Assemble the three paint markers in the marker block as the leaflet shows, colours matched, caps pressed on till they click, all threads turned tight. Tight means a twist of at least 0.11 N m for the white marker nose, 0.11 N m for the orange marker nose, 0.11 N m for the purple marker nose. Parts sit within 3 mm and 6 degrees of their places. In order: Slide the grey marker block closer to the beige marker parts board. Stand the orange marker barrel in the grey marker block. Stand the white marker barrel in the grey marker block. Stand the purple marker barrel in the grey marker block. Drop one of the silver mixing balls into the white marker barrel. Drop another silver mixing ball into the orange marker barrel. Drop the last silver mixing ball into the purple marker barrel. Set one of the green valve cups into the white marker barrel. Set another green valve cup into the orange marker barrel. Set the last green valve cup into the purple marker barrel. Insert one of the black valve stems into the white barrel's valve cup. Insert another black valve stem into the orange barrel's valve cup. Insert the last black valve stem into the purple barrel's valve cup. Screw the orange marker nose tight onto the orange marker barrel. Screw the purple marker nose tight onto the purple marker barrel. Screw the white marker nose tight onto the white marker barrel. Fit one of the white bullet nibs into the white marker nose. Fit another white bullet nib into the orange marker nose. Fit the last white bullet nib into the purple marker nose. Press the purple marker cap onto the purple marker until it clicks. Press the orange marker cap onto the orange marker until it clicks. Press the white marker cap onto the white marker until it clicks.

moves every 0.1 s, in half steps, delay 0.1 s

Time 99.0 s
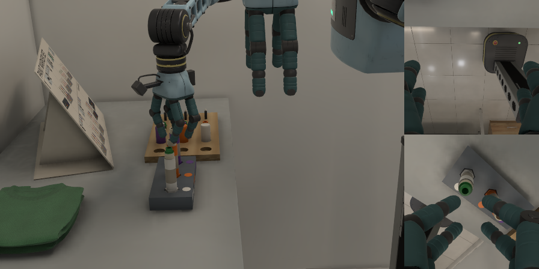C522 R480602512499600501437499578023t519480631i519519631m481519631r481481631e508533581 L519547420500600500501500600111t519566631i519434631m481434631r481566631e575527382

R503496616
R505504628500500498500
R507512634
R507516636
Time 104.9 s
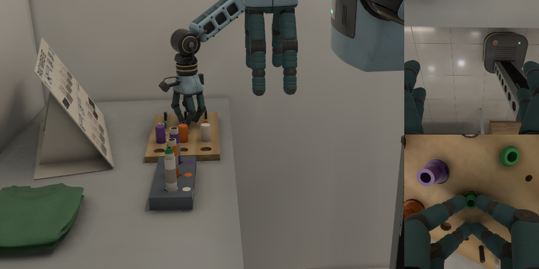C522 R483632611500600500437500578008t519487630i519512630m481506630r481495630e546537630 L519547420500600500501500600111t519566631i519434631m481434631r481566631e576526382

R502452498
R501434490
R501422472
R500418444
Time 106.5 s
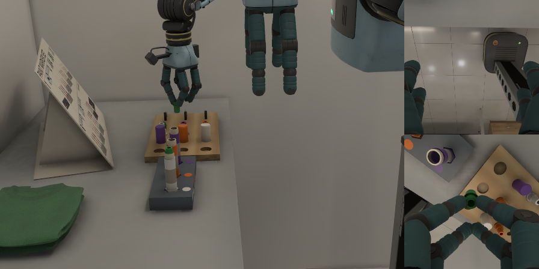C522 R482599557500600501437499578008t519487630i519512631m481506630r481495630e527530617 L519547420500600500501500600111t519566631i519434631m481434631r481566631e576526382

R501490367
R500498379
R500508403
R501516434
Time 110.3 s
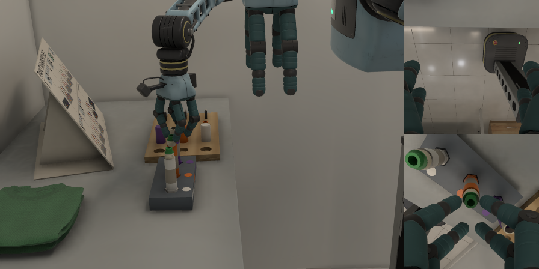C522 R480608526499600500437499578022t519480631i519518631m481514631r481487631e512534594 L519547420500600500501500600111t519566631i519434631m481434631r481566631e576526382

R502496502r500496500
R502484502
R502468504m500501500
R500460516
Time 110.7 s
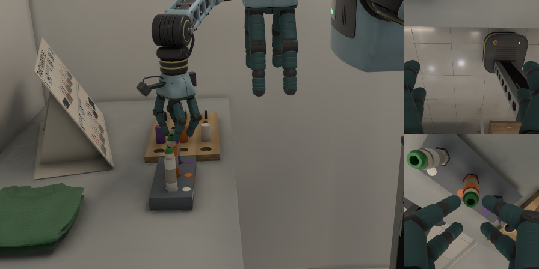C522 R480607526499600500437499578023t519480631i519520631m481519631r481481631e512534594 L519547420500600500501500600111t519566631i519434631m481434631r481566631e576526382

R497462532
R494472561
R489484590
R487498614
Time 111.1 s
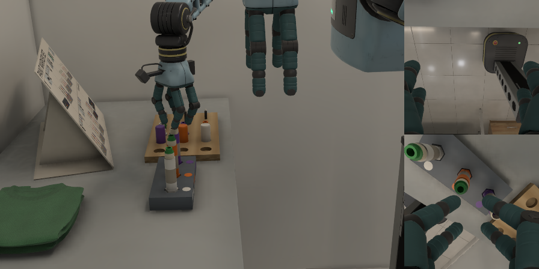C522 R479602532499600500437499578023t519480631i519520631m481519631r481481631e514532597 L519547420500600500501500600111t519566631i519434631m481434631r481566631e576526382

R485506630
R483514636
R482520638
R482524638
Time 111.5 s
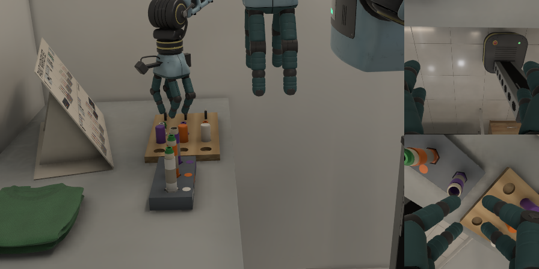C522 R477603551499600500437500578023t519480631i519520631m481519631r481481631e521531610 L519547420500600500501500600111t519566631i519434631m481434631r481566631e576526382

R484528640
R484530638e549498547
R484534638
R483536636
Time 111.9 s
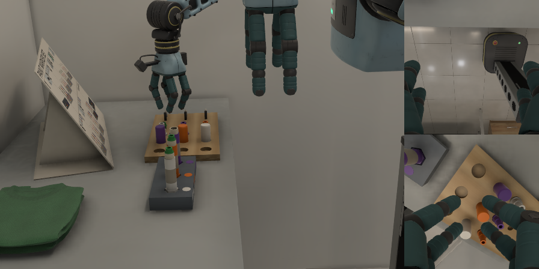C522 R474607573500600500437500578023t519480631i519520631m481519631r481481631e530532620 L519547420500600500501500600111t519566631i519434631m481434631r481566631e576526382

R483538636500500500500
R483542634
R483546630
R486548618502500500500
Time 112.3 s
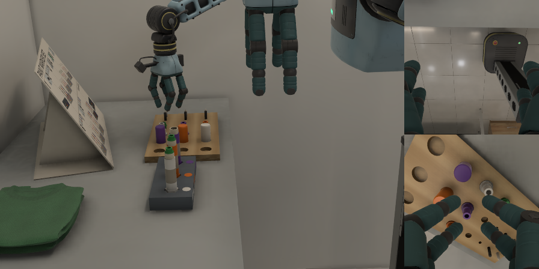C522 R471614594500600499437501578023t519480631i519520631m481519631r481481631e536533625 L519547420500600500501500600111t519566631i519434631m481434631r481566631e576527382

R488548602
R493542573
R497536547
R500524522
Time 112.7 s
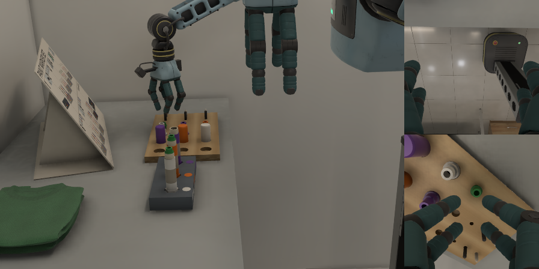C522 R468621610501600500437501578023t519480631i519520631m481519631r481481631e537536625 L519547420500600500501500600111t519566631i519434631m481434631r481566631e576527382

hold
hold
R502500500
hold
hold
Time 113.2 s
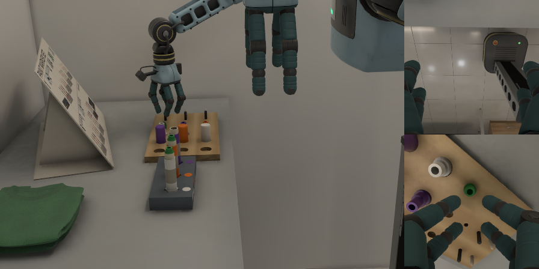C522 R468623612500600500437500578023t519480631i519520631m481519631r481481631e537537625 L519547420500600500501500600111t519566631i519434631m481434631r481566631e576527382

hold
hold
R502498498
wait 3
R502514498
R502528498
R502538498
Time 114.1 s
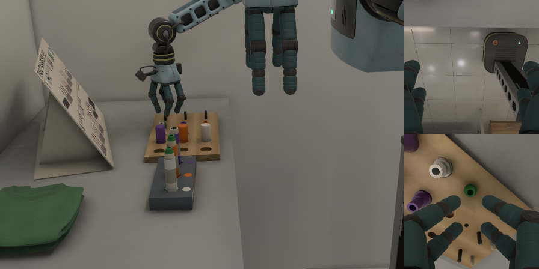C522 R468624611500600500437500578023t519480631i519520631m481519631r481481631e537537625 L519547420500600500501500600111t519566631i519434631m481434631r481566631e576527382

R502540498
R502532500
R504522500
R504512500
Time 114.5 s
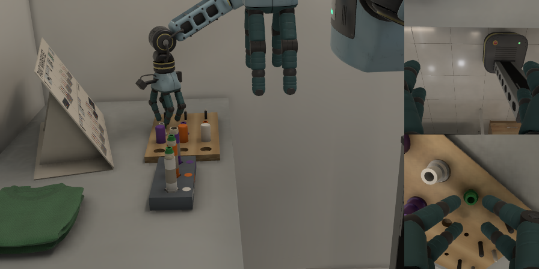C522 R468630611500600500437500578023t519480631i519520631m481519631r481481631e535540623 L519547420500600500501500600111t519566631i519434631m481434631r481566631e576527382

hold
hold
hold
hold
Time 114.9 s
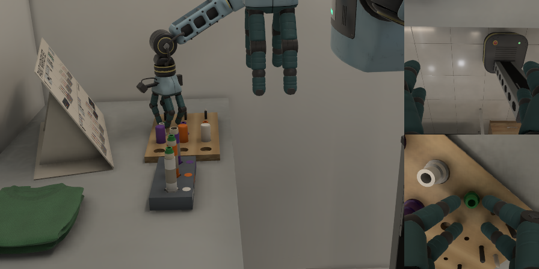C522 R468632611500600500437500578023t519480631i519520631m481519631r481481631e535540623 L519547420500600500501500600111t519566631i519434631m481434631r481566631e576527382

Rt500504500i500495500m500496500r500504500
hold
Rt500505500
Rt500505500i500495500m500496500r500504500
R500498500t500505500i500495500m500496500r500504500
Rt500505500i500495500m500496500
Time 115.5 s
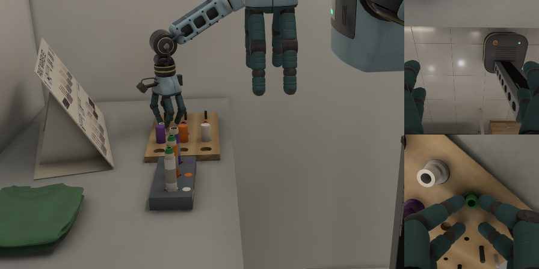C522 R468632611500600500437500578013t519486631i519515631m481515631r481485631e535540623 L519547420500600500501500600111t519566631i519434631m481434631r481566631e576527382

Rt500499500i500501500m500496501r500504501
R502498500m500496500r500504500
Ri500500499m500496500r500504500
Rm500495500r500505500
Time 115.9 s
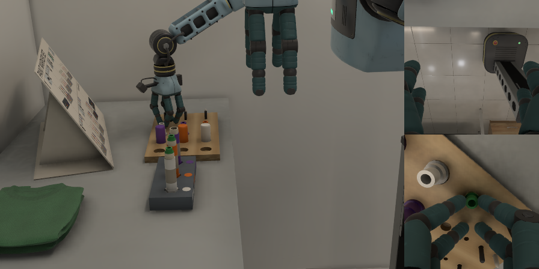C522 R468631611500600500437500578013t519486631i519515632m481511631r481490631e535540622 L519547420500600500501500600111t519566631i519434631m481434631r481566631e576527382

Rm500495500r500505500
Rt500502500i500498500m500499500r500501500
Rt500506498i500492497m500495497r500505497
Rt500509497i500487496m500490495r500510495
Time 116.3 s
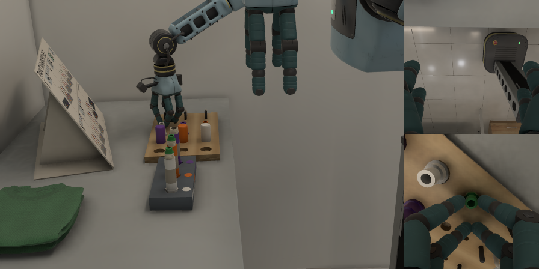C522 R468631611500600500437500578012t519486631i519514631m481507631r481493631e535540623 L519547420500600500501500600111t519566631i519434631m481434631r481566631e576527382

Rt500509496i500486494m500488493r500512493
hold
R502490502m500489495r500511495
R502474502
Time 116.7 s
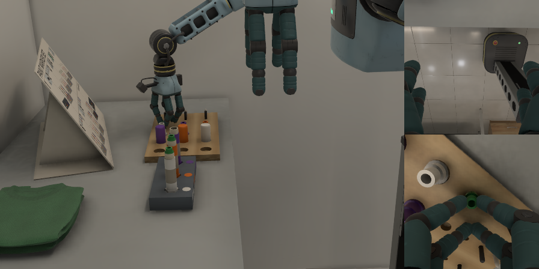C522 R468631611500600500437500578008t519488630i519512631m481506630r481494630e535540623 L519547420500600500501500600111t519566631i519434631m481434631r481566631e576527382

R502458498
R503446492
R508440475
R511438453
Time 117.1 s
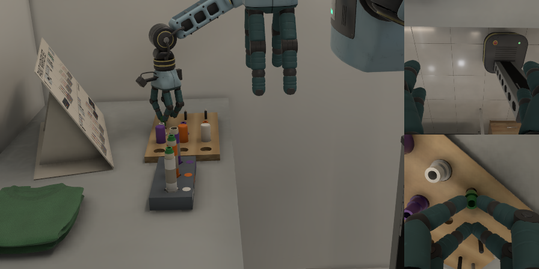C522 R468626611500600500437500578008t519488630i519512631m481506630r481494630e536538624 L519547420500600500501500600111t519566631i519434631m481434631r481566631e576527382

R517436426e503470506
R521434404
R523434389
R526438381
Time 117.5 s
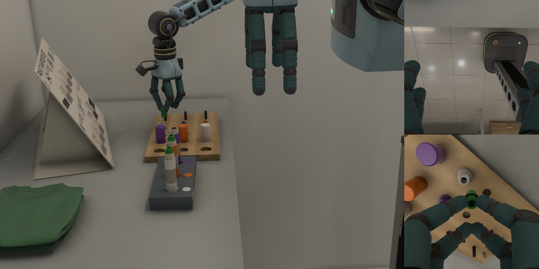C522 R470616601500600500437499578008t519488630i519512631m481506630r481494630e538534626 L519547420500600500501500600111t519566631i519434631m481434631r481566631e576526382

R526442377
R528446375
R528450373
R527454371
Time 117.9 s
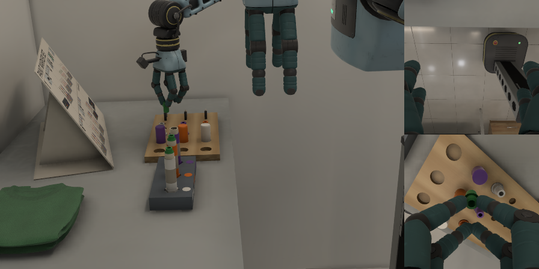C522 R474607582500600501437499578008t519488630i519512631m481506630r481494630e535531624 L519547420500600500501500600111t519566631i519434631m481434631r481566631e576526382

R527458371e452486459
R529464370e445486447
R528472377
R525482391
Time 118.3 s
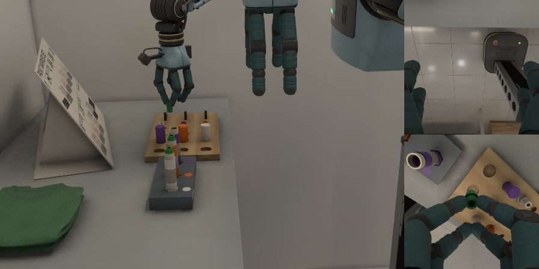C522 R478600562500600501437499578008t519488630i519512631m481506630r481494630e528529618 L519547420500600500501500600111t519566631i519434631m481434631r481566631e576526382

R522496413
R514508440
R511512465
R506510483
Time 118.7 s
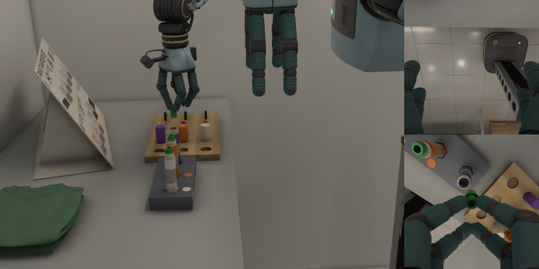C522 R481599546500600501437499578008t519488630i519512631m481506630r481494630e521529610 L519547420500600500501500600111t519566631i519434631m481434631r481566631e576526382

hold
R502502500498500500500
hold
hold
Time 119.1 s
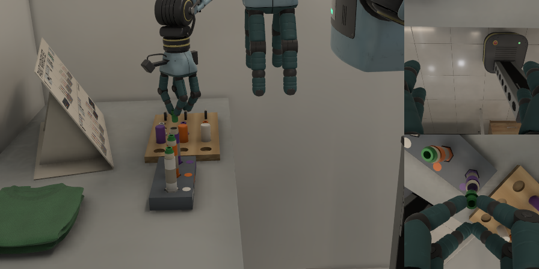C522 R481600544500600500437500578008t519488630i519512631m481506630r481494630e520530608 L519547420500600500501500600111t519566631i519434631m481434631r481566631e576526382

hold
hold
R502500504
hold
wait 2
